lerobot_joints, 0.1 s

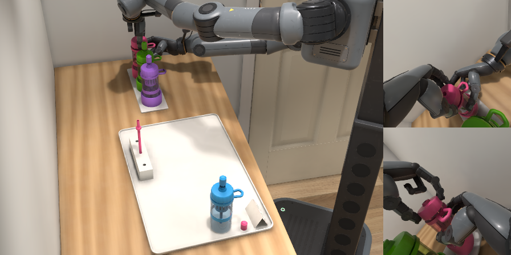R joints 19 -4 -12 66 16 -6 65, 720 -33 89, 51 82 -25, 85 -53 0, 50, tips 18 12 123, 26 79 125, 6 78 124, -14 43 57. L joints 76 15 -64 39 95 -54 -36, 721 -31 153, -1 2 -100, -42 91 2, 50, tips 17 -11 124, 26 -77 125, 6 -78 124, -14 -43 56. Torso joints 771. Camera -85 1511 1183, 28 -72 -64, -93 -37 0
{"right_j1.pos": 19.5, "right_j2.pos": -4.2, "right_j3.pos": -12.1, "right_j4.pos": 65.5, "right_j5.pos": 16.5, "right_j6.pos": -6.2, "right_j7.pos": 65.5, "right_grip.pos": 52, "right_thumb_x.pos": 17.6, "right_thumb_y.pos": 12.0, "right_thumb_z.pos": 123.4, "right_index_x.pos": 26.4, "right_index_y.pos": 78.6, "right_index_z.pos": 124.8, "right_middle_x.pos": 5.6, "right_middle_y.pos": 78.3, "right_middle_z.pos": 124.3, "right_ring_x.pos": -13.6, "right_ring_y.pos": 42.9, "right_ring_z.pos": 56.7, "left_j1.pos": 75.9, "left_j2.pos": 14.8, "left_j3.pos": -64.3, "left_j4.pos": 38.6, "left_j5.pos": 94.9, "left_j6.pos": -53.6, "left_j7.pos": -36.1, "left_grip.pos": 52, "left_thumb_x.pos": 16.8, "left_thumb_y.pos": -10.8, "left_thumb_z.pos": 123.8, "left_index_x.pos": 26.3, "left_index_y.pos": -76.8, "left_index_z.pos": 124.8, "left_middle_x.pos": 5.6, "left_middle_y.pos": -78.4, "left_middle_z.pos": 124.4, "left_ring_x.pos": -13.5, "left_ring_y.pos": -42.5, "left_ring_z.pos": 56.3, "t1.pos": 771.5}

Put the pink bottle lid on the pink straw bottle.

{"right_j1.pos": 19.5, "right_j2.pos": -4.0, "right_j3.pos": -12.2, "right_j4.pos": 65.3, "right_j5.pos": 16.6, "right_j6.pos": -6.0, "right_j7.pos": 65.5, "right_grip.pos": 37, "right_thumb_x.pos": 18.9, "right_thumb_y.pos": 42.4, "right_thumb_z.pos": 117.4, "right_index_x.pos": 25.4, "right_index_y.pos": 63.4, "right_index_z.pos": 122.4, "right_middle_x.pos": 5.6, "right_middle_y.pos": 62.4, "right_middle_z.pos": 120.1, "right_ring_x.pos": -13.5, "right_ring_y.pos": 43.0, "right_ring_z.pos": 56.7, "left_j1.pos": 74.7, "left_j2.pos": 17.2, "left_j3.pos": -66.5, "left_j4.pos": 44.0, "left_j5.pos": 91.9, "left_j6.pos": -50.6, "left_j7.pos": -28.3, "left_grip.pos": 38, "left_thumb_x.pos": 17.3, "left_thumb_y.pos": -14.3, "left_thumb_z.pos": 123.8, "left_index_x.pos": 26.3, "left_index_y.pos": -75.8, "left_index_z.pos": 124.8, "left_middle_x.pos": 5.6, "left_middle_y.pos": -76.9, "left_middle_z.pos": 124.4, "left_ring_x.pos": -13.4, "left_ring_y.pos": -42.6, "left_ring_z.pos": 56.2, "t1.pos": 771.4}
